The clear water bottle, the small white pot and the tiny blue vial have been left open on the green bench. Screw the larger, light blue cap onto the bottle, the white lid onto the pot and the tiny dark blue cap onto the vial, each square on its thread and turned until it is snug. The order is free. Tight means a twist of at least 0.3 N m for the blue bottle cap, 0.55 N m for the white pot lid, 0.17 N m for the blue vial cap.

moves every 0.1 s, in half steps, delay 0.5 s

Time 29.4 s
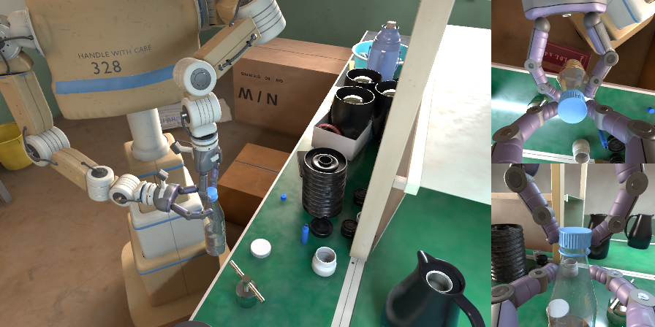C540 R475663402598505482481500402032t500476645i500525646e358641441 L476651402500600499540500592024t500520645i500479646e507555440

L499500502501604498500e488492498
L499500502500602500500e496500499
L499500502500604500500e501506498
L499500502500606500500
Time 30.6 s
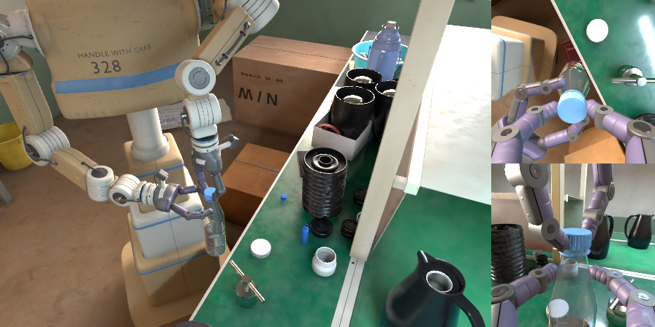C540 R475663402598505482482500402032t500476645i500525646e358641441 L476652402499600500555501417024t500520645i500479646e503550440

L499498504500604500500e501504498
L499500504500604500500
L501498504500604500500e502502501
L501498504500600500500
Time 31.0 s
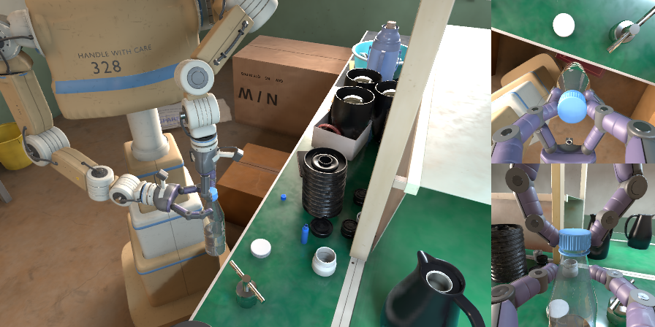C540 R475663402598505482482500402032t500476645i500525646e358641441 L476652402500600500483500401024t500520645i500479646e502550440

R497496501500500500500 L501498504500590500500e501508498
R497496501 L499498502500578500500
Ri500461481 L499498502500558500500
R499496504 L499498502498536499500
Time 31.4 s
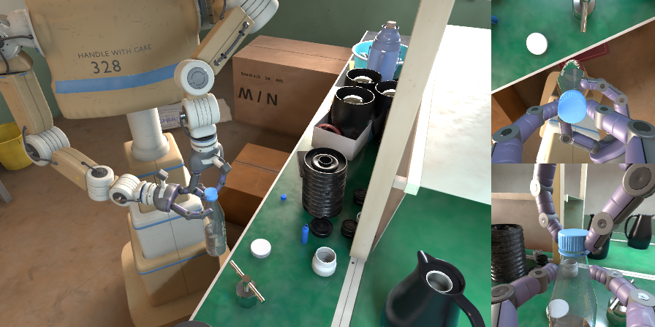C540 R475663402598505482481500402032t500476645i500525646e358641441 L476652402500600500420500439025t500520645i500479646e502549440

L499498502498518499500
hold
Ri500462483
hold
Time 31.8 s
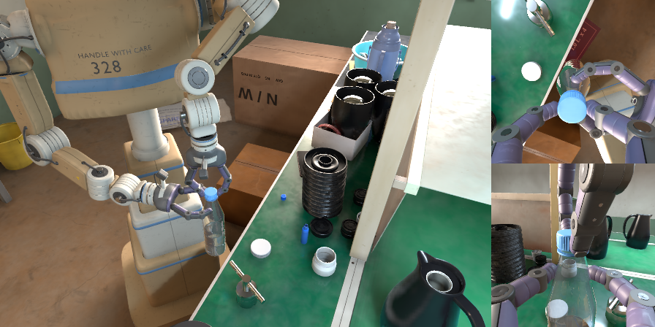C540 R475663402598505480480500402032t500474646i500523644e358641441 L476652403500600500400500505025t500520645i500479646e502549440

Rt500530486i500464484 Lt500478491i500533485
Rt500528487i500466486 L499498502500506500500t500492498i500512497
Rt500527489i500468488 Lt500501500i500499500e501508498
Rt500526489i500469489 Lt500503500i500497500
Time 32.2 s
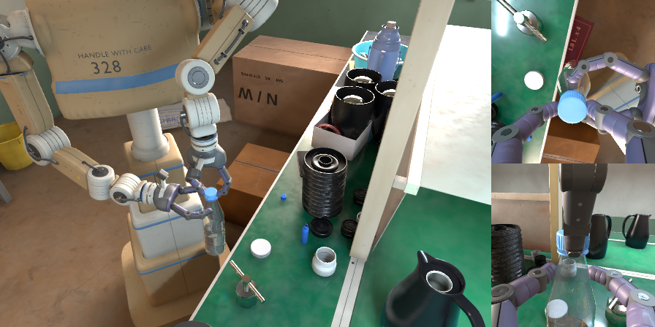C540 R475663402598505480480500402032t500474646i500523644e358641442 L476652402500600500401500515025t500520645i500479646e502549440

Ri500470489 Lt500505500i500496500
Rt500524490 L498500506496502499500t500509500i500491500e510506501
Ri500467487 L498500506491502501500i500493500e522512503
Rt500522492 L501502504480500502500i500496500
